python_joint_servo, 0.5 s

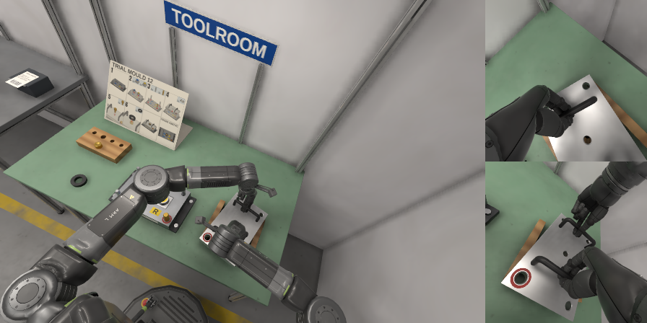R joints 95 20 -95 111 62 -89 91, 434 -13 91, -15 -5 -99, 99 0 -15, 0, tips 16 44 123, 25 52 125, 6 47 122, -10 42 57, -22 41 51. L joints 92 9 -91 55 90 -79 51, 574 6 91, -50 -16 -85, -86 -1 51, 0, tips 16 -44 123, 24 -52 126, 6 -44 122, -10 -41 57, -22 -41 51. Torso joints 287. Base. Camera 180 -58 927, 57 20 -80, 55 -81 19
right.servo_j([1.653, 0.356, -1.656, 1.941, 1.075, -1.551, 1.588])
right.gripper.move(0.000)
right.move_thumb(0.016, 0.044, 0.123)
right.move_index(0.025, 0.052, 0.125)
right.move_middle(0.006, 0.047, 0.122)
right.move_ring(-0.010, 0.042, 0.057)
right.move_little(-0.022, 0.041, 0.051)
left.servo_j([1.612, 0.156, -1.583, 0.956, 1.574, -1.386, 0.896])
left.gripper.move(0.000)
left.move_thumb(0.016, -0.044, 0.123)
left.move_index(0.024, -0.052, 0.126)
left.move_middle(0.006, -0.044, 0.122)
left.move_ring(-0.010, -0.041, 0.057)
left.move_little(-0.022, -0.041, 0.051)
torso.move(0.287)
base.move(0.000, 0.000, 0.000)

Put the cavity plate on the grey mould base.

right.servo_j([1.763, 0.469, -1.527, 1.954, 1.252, -1.451, 1.144])
right.move_thumb(0.021, 0.080, 0.100)
right.move_index(0.018, 0.028, 0.112)
right.move_middle(0.005, 0.032, 0.112)
right.move_ring(-0.011, 0.042, 0.057)
right.move_little(-0.022, 0.042, 0.050)
left.servo_j([1.740, 0.300, -1.542, 1.149, 1.585, -1.512, 1.291])
left.move_thumb(0.021, -0.081, 0.099)
left.move_index(0.017, -0.029, 0.113)
left.move_middle(0.003, -0.030, 0.113)
left.move_ring(-0.010, -0.043, 0.056)
left.move_little(-0.021, -0.041, 0.051)
torso.move(0.289)
